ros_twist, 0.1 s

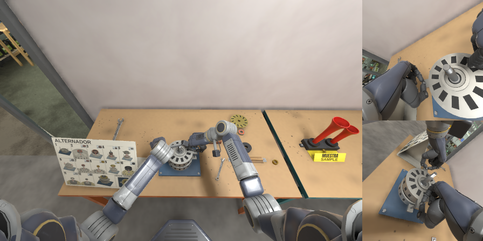R 479 -72 119, 0 0 -100, 21 98 0, 0, tips 18 35 106, 19 56 108, 6 44 66, -10 40 58, -21 40 53. L 476 94 119, 0 0 -100, -94 -33 0, 0, tips 18 -35 106, 19 -56 108, 7 -44 65, -10 -41 58, -21 -41 53. Base. Head 0 50. Camera 111 0 811, 64 0 -77, 0 -100 0

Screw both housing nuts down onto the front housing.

right_twist: {linear: {x: 0.002, y: -0.005, z: 0.000}, angular: {x: 0.00, y: -0.01, z: -1.48}}
right_gripper: {position: 0.000}
right_thumb: {thumb_x: 0.000, thumb_y: 0.000, thumb_z: 0.000}
right_index: {index_x: 0.000, index_y: 0.000, index_z: 0.000}
right_middle: {middle_x: 0.000, middle_y: 0.000, middle_z: -0.010}
right_ring: {ring_x: 0.000, ring_y: 0.000, ring_z: 0.000}
right_little: {little_x: 0.000, little_y: 0.000, little_z: 0.000}
left_twist: {linear: {x: 0.002, y: -0.004, z: 0.000}, angular: {x: 0.00, y: 0.01, z: -1.62}}
left_gripper: {position: 0.000}
left_thumb: {thumb_x: 0.000, thumb_y: 0.000, thumb_z: 0.000}
left_index: {index_x: 0.000, index_y: 0.000, index_z: 0.000}
left_middle: {middle_x: 0.000, middle_y: -0.005, middle_z: -0.010}
left_ring: {ring_x: -0.001, ring_y: -0.008, ring_z: -0.015}
left_little: {little_x: 0.000, little_y: 0.000, little_z: 0.000}
cmd_vel: {linear: {x: 0.000, y: 0.000}, angular: {z: 0.00}}
head: {pan: 0.00, tilt: 0.00}
